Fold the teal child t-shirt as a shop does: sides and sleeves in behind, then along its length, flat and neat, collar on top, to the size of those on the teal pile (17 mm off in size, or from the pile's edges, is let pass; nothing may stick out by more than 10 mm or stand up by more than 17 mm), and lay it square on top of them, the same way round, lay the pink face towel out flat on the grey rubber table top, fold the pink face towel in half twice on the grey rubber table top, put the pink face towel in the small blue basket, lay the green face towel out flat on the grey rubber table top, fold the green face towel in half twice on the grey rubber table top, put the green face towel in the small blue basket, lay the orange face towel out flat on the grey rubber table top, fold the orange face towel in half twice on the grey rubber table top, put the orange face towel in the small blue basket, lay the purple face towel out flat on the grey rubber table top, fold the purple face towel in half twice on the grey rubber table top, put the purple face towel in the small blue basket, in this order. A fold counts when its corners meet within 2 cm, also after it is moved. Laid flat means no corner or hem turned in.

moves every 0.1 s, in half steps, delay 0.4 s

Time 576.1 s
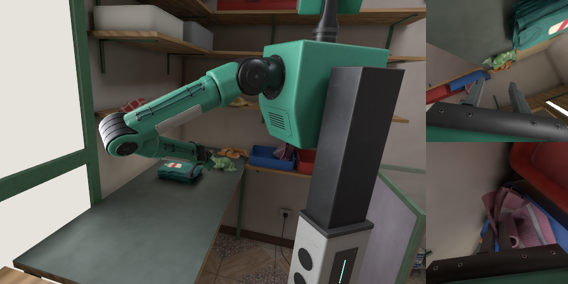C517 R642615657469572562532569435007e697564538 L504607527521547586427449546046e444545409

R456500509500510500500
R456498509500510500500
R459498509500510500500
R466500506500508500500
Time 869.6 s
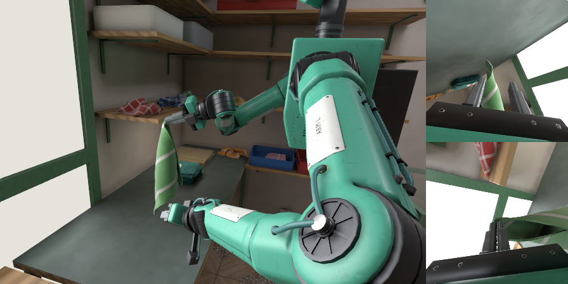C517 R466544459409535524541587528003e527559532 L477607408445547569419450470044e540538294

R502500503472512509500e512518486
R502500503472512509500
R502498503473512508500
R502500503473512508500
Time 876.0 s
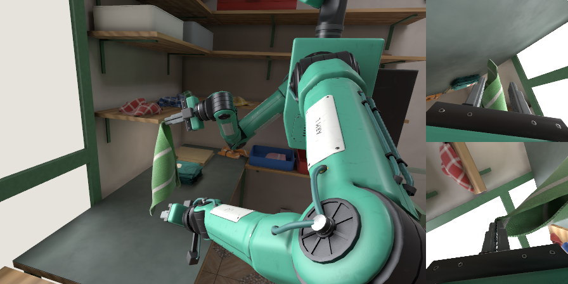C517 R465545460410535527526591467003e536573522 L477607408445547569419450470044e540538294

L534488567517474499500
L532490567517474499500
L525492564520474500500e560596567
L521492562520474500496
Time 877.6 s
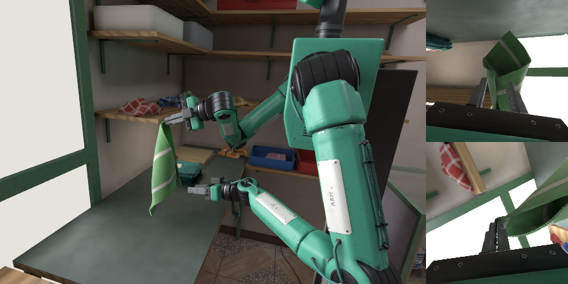C517 R465545460410535527526591467003e536573522 L490603448412521544452479415037e580591340

hold
hold
hold
hold
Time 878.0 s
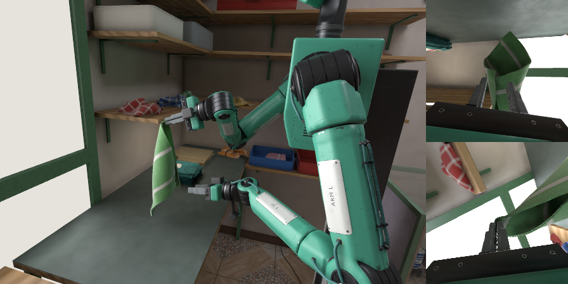C517 R465545460410535527525591467003e536573522 L490603448412521543453480414037e580591341

hold
hold
hold
hold
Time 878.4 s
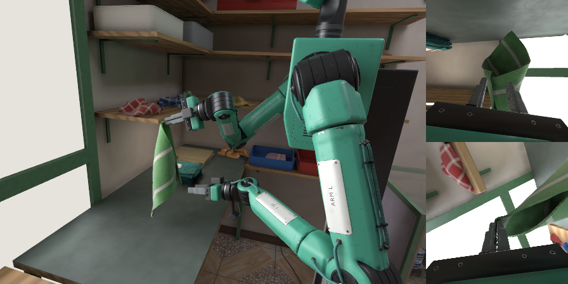C517 R465545460410535527526591467003e536573522 L490603448412521543453480414037e580591341

hold
hold
hold
hold
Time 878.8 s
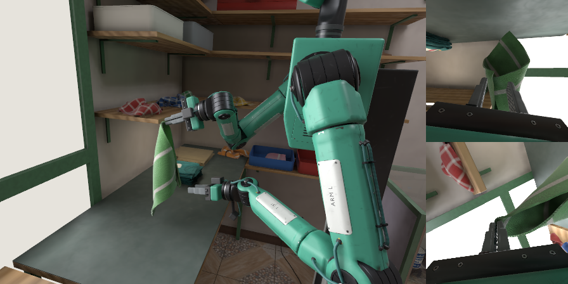C517 R465545460410535527526591467003e536573522 L490603448412521543453480414037e580591341

hold
hold
hold
hold
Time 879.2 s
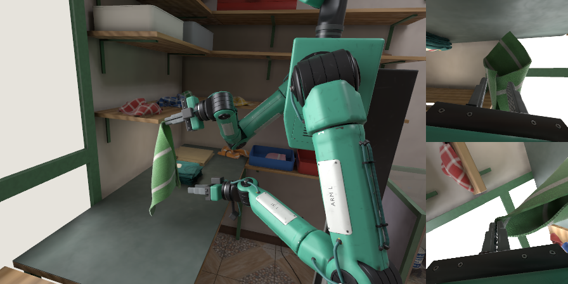C517 R465545460410535527526591467003e536573522 L490603448412521543453480414037e580591341

hold
hold
hold
hold
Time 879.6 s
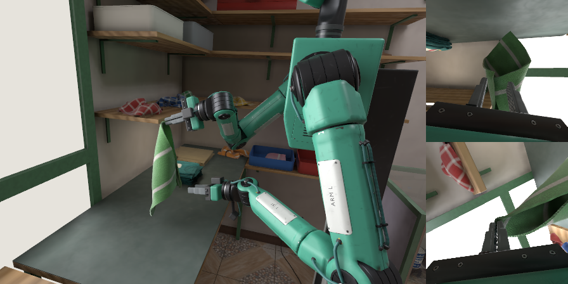C517 R465545460410535527526591467003e536573522 L490603448412521543453480414037e580591341

hold
L500498497500508500500
L499498493500516500497
L497498490500522500500
L494496489501526502500
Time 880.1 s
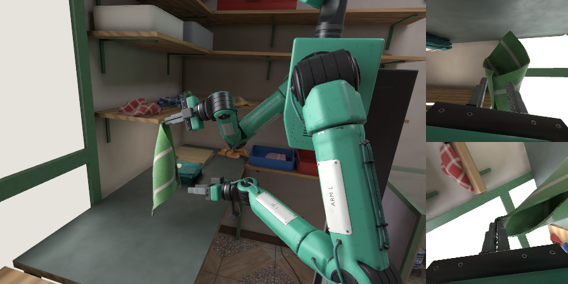C517 R465545460410535527526591467003e536573522 L490603448412521543453480414037e580591341

L493496491501530502500
L492498493500530500500
L492500499500530500500
L491500502500530500500
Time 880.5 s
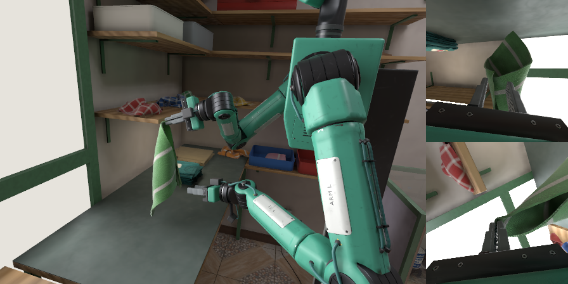C517 R465545460410535527525591467003e536573522 L490603446417521552444480420034e575588334

L494498505500530500500
L493498508500530500500
L490500510500530500500
L487500513500530500497
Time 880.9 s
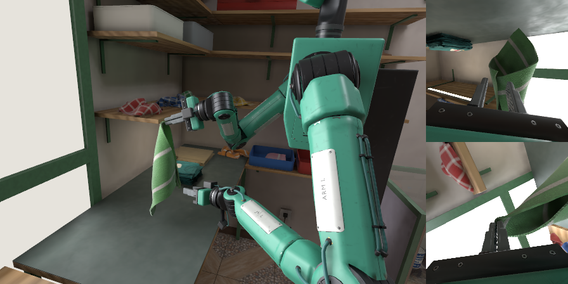C517 R465545460410535527526591467003e536573522 L487603445431521569428480434034e562580322

L484500512500528500500
L484502512500528500500
L487502510500524500500
L492500509500516500500
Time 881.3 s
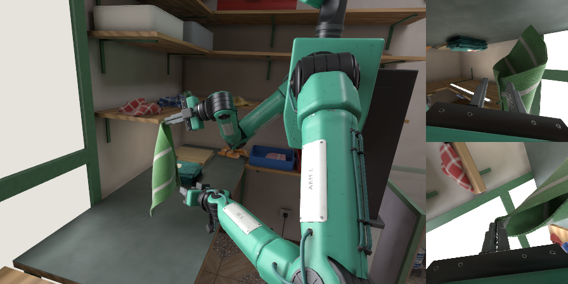C517 R465545460410535527525591467003e536573522 L485603446446521582416480450034e549574316

hold
L501498502500502500500
hold
hold
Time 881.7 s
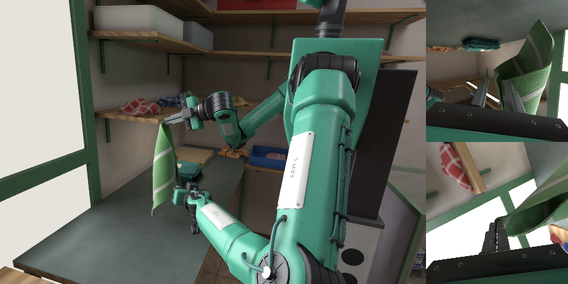C517 R465545460410535527526591467003e536573522 L481603449466520592407480470031e536569316

hold
hold
L502498503
hold
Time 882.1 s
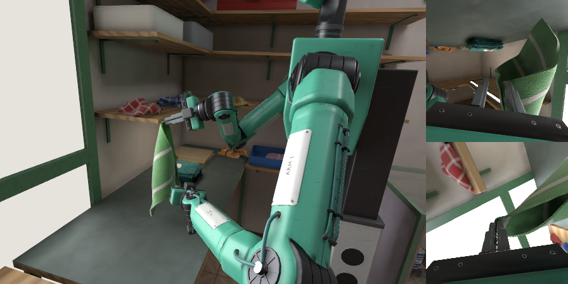C517 R465545460410535527525591467003e536573522 L480603449469520593406480473031e534568316

hold
hold
hold
hold
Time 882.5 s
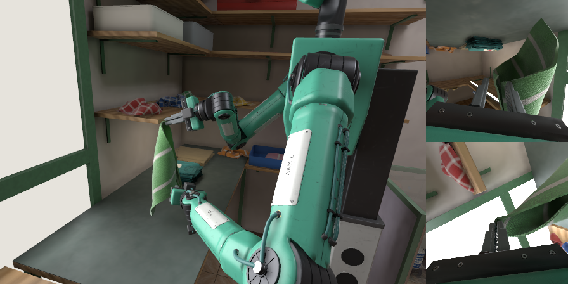C517 R465545460410535527526591467003e536573522 L480603449469520593406480473031e534568316

hold
hold
hold
hold
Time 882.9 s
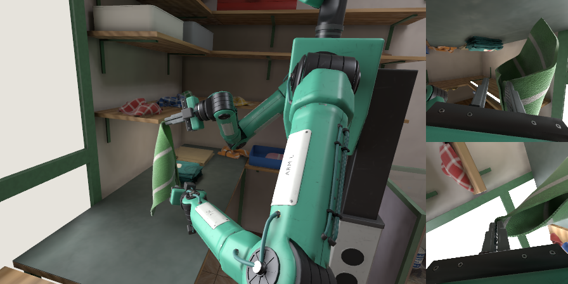C517 R465545460410535527526591467003e536573522 L480603449469520593406480473031e534568316

L500502510498500501497
L499506521
L493510531500500500495
L491514537
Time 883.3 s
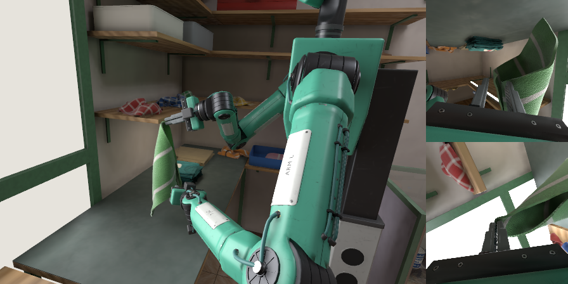C517 R465545460410535527526591467003e536573522 L480603449469520593406480473031e534568316

L491510540
L491508537
L493506531
L496504521
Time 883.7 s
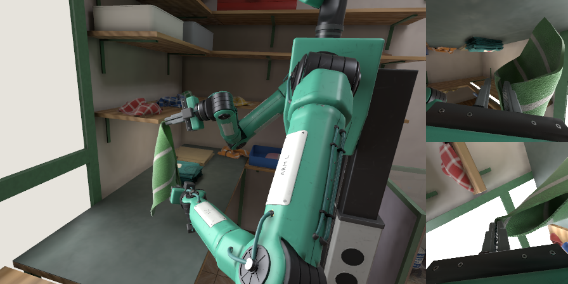C517 R465545460410535527526591467003e536573522 L480604452469521593406479473023e531570319

L499500511
hold
L503498500
hold
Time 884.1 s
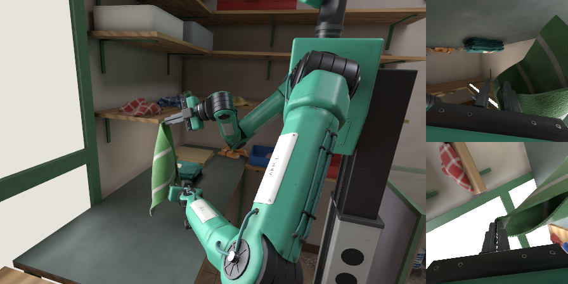C517 R465545460410535527526591467003e536573522 L477607460469520593406480473023e527573326

hold
L501498502500500500493
hold
L503498500500500500493
